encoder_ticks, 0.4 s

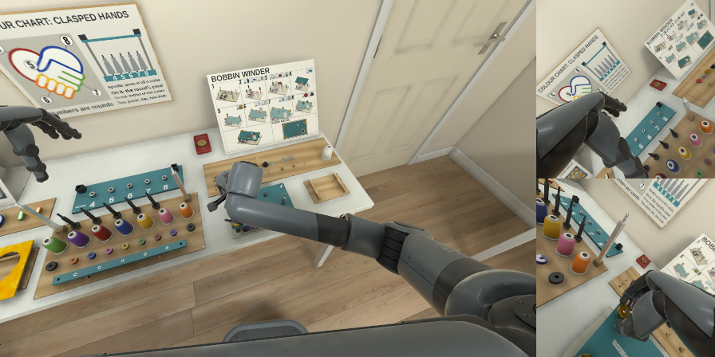R joints 35 21 -63 102 14 -71 48, 510 81 67, 0 -1 -100, 88 48 0, 26, tips 17 26 124, 25 69 124, 6 67 124, -13 40 67. L joints 3 58 22 131 59 -96 24, 479 400 324, 0 1 -100, -100 -1 0, 96, tips 17 13 122, 29 -106 123, 6 -107 125, -18 -107 121. Torso joints 703. Base. Head -5 52. Camera 125 -6 645, 61 -5 -79, -9 -100 0
2445,2291,1335,3213,2202,1246,2596,26,17,26,124,25,69,124,6,67,124,-13,40,67,2079,2703,2302,3533,2716,960,2319,96,17,13,122,29,-106,123,6,-107,125,-18,-107,121,703,0,0,2048,1992,2639

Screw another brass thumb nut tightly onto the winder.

2478,2347,1331,3227,2333,1340,2439,18,17,32,124,25,68,124,6,65,124,-13,40,66,2078,2703,2303,3534,2716,959,2319,96,17,13,122,29,-106,123,6,-107,125,-18,-107,121,703,0,0,2048,1990,2638
